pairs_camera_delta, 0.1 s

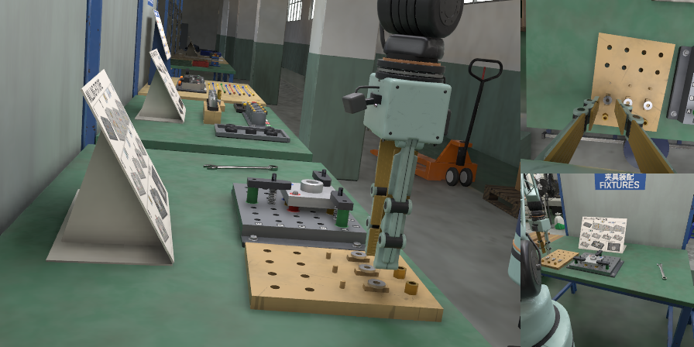R 177 104 885, -10 97 23, -6 -23 97, 40. Camera 351, 10 -97 -22

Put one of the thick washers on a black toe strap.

position x=+0 y=+3 z=+2 rotation rx=-0.7 ry=-0.3 rz=+0.1
